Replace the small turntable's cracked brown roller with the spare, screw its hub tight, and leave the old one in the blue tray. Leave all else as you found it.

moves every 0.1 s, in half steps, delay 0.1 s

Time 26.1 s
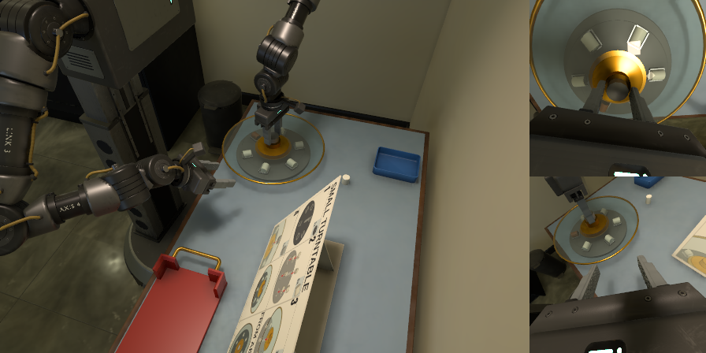C548 R469689422564560549561500421068e371648355 L501702470500600500426500433043e530594508

L500500500500620500500
L499500501500618500500e503512511
L501498501500620500500
L500500503500618500500e501500504
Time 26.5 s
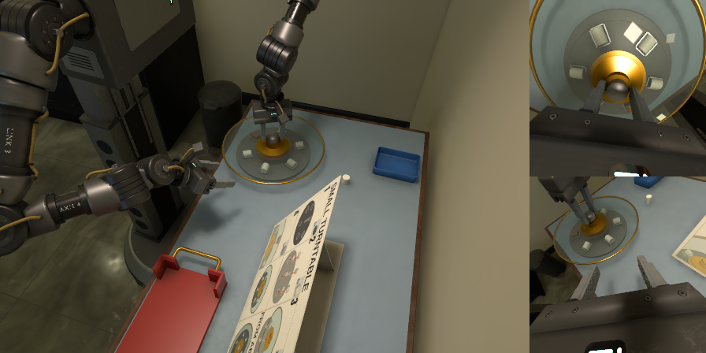C548 R469689422564560549561500421068e371648355 L501702470500600500400500507043e530595509

L500500500500620500500e499502499
L499500499500618500500
L500500500500620500500e499502499
L500500500500618500500e499502499
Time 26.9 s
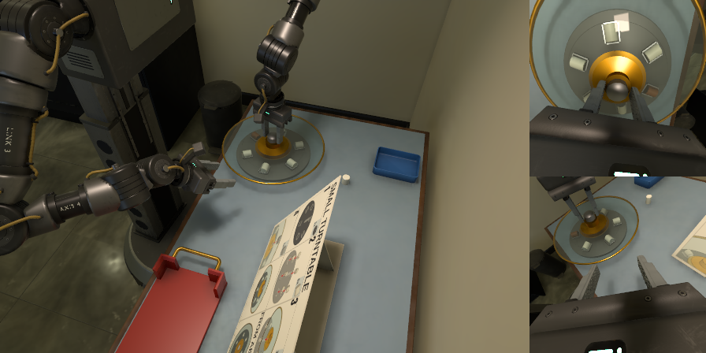C548 R469689422564560549561500421068e371648355 L501702471500600500429500570043e530595509

L500500500500614500500
L500500500500576500500
hold
L500500500500506500500
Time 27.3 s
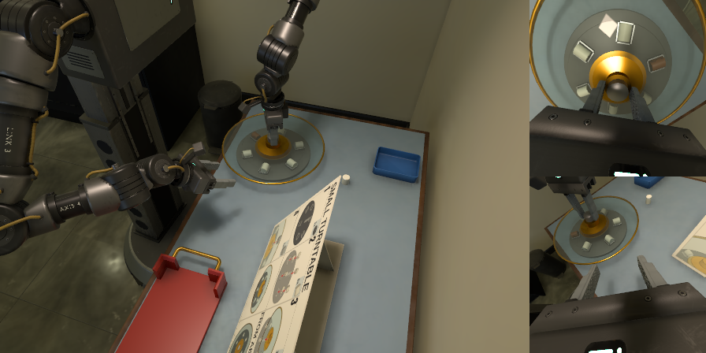C548 R469689422564560549561500421068e371648355 L501702471500600500491500600043e530594508

L500500500500500500480
hold
hold
hold
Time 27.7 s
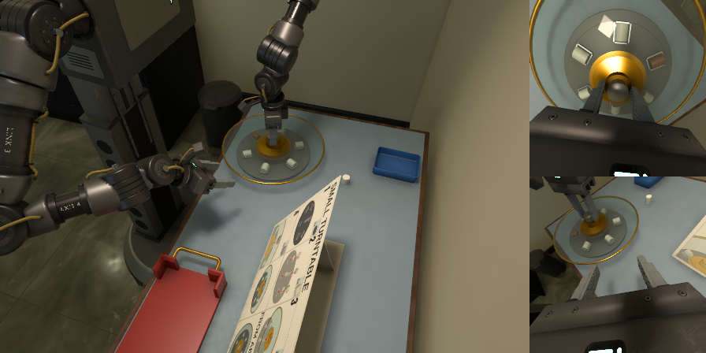C548 R469689422564560549561500421068e371648355 L501703471500600500494500600034e530594508

hold
hold
L500500500500456500500
L500500500500410500500
L500498500500382500500
